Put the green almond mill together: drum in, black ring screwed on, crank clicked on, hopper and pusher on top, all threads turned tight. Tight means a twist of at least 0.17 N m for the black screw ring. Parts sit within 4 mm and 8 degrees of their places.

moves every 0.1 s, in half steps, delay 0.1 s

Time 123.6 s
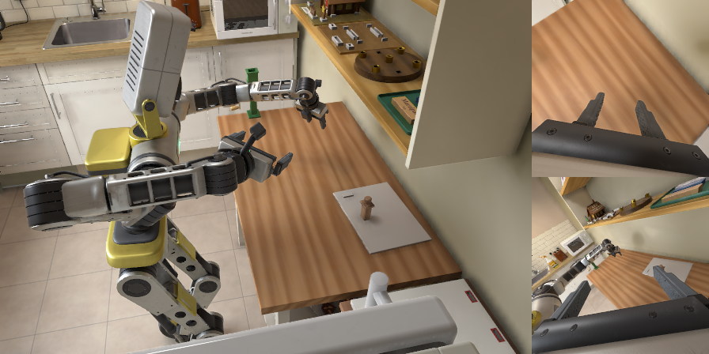C538 R495645456543529585584520450110e397629396 L550728611527588538573507432055e470692610

B500500437
B500500446
R501500501 B500500458
L500500503 B500500471
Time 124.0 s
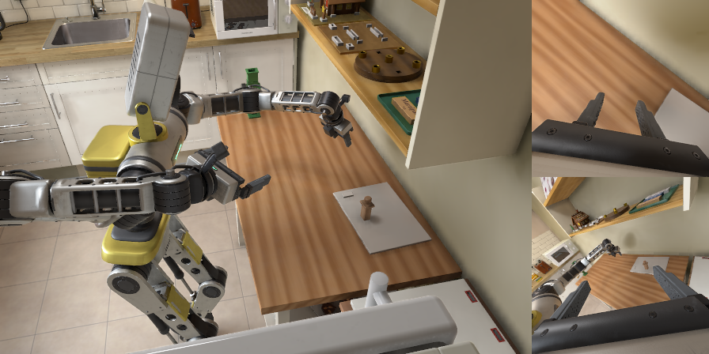C538 R485645441558529576574520436110e380629400 L567728583533588533560507420055e487692598

B500500486
R503500503 L499500504
hold
hold
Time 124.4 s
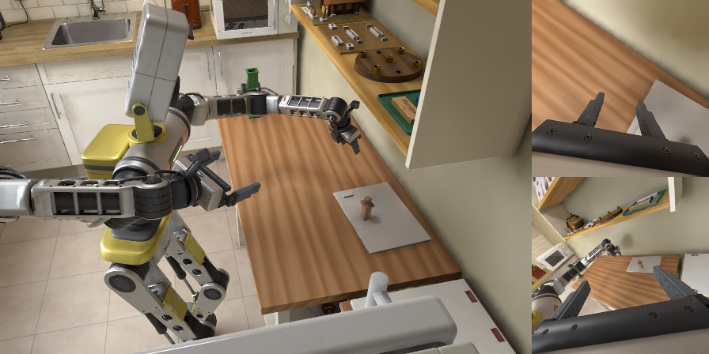C538 R483645438561530574571520433110e377629400 L570728578535588531557507418055e489692596

hold
L501502479499506501500
L505502455497514500495
L509500428497524500500
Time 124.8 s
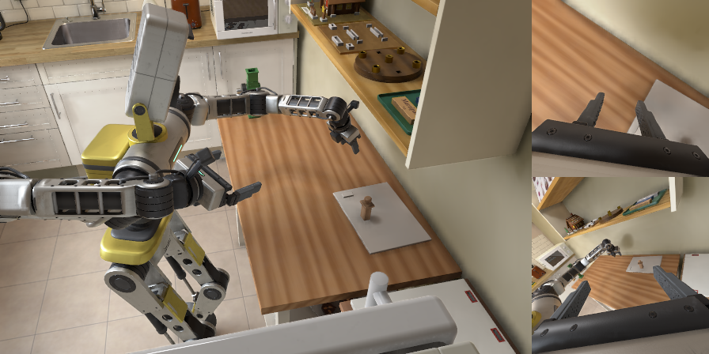C538 R483645438561530574572520433110e377629400 L570728575535589529554506416055e490692595

L509500411494530500494
L510500395494534500500
L511498391496536499500
L509498391500536497500
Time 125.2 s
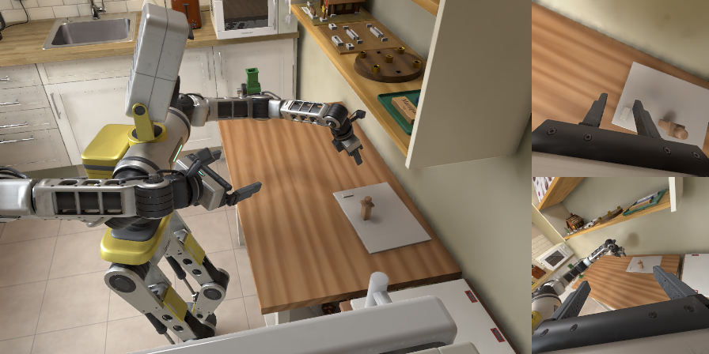C538 R483645438561530574572520433110e377629400 L572728555541590518533503406046e494693587

L507500392501536496500
L506502394500536494500
L506506400500534494500
L507516421497530494500
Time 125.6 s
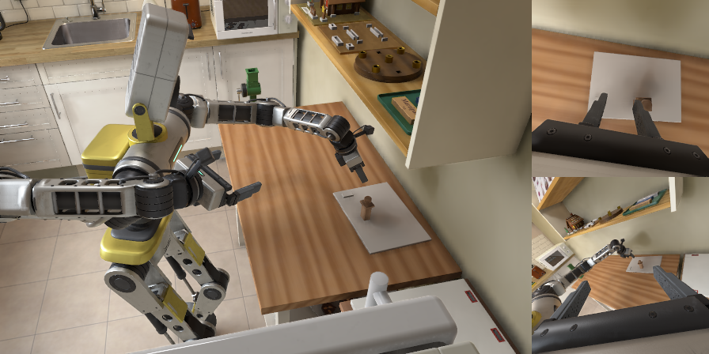C538 R483645438561530574572520433110e377629400 L574728532547588506507503400046e498694577

L511526446494524494500
L510532476494514497500
L507528493
L504516499
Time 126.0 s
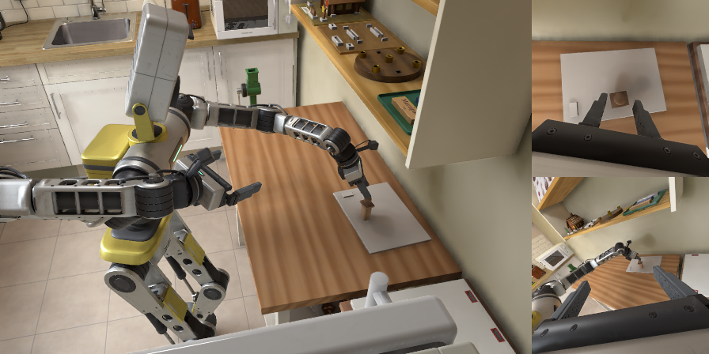C538 R483645438561530574572520433110e377629400 L576734522550587496492500400046e498697574

hold
hold
hold
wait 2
L503510500500500500495
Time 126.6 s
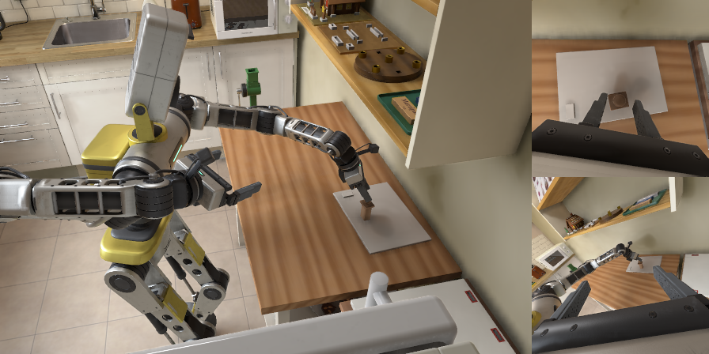C538 R483645438561530574572520433110e377629400 L576735522550587496493500400046e498697574

L506520500500498500489
L507526501
L507526501500498500497
L506524500
